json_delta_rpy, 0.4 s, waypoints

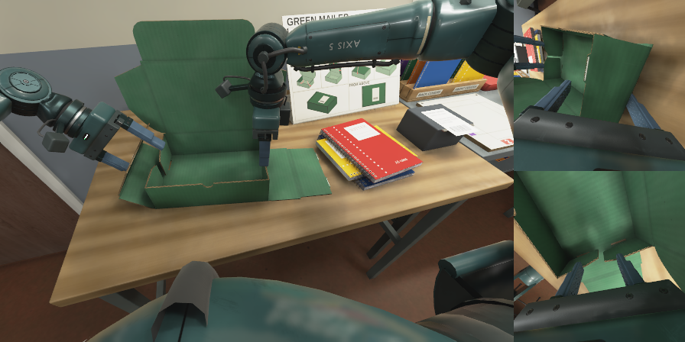R 463 -126 79, 1 1 -100, 96 -29 0, 61. L 507 135 75, -11 -66 -75, 12 74 -66, 99. Base. Head -14 46. Camera 105 -19 397, 67 -17 -72, -24 -97 0

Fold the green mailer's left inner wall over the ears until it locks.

{"right": {"position": {"x": 1.7, "y": -1.6, "z": -10.1}, "rotation": {"roll": -0.1, "pitch": 0.3, "yaw": 0.0}, "grip": 0.57}, "left": {"position": {"x": -5.1, "y": -34.7, "z": 15.5}, "rotation": {"roll": 4.5, "pitch": -0.7, "yaw": 0.0}, "grip": 0.74}, "base": {"forward": -0.1, "left": 0.0, "turn_left": 0.0}, "head": {"pan": 0.1, "tilt": -0.1}}
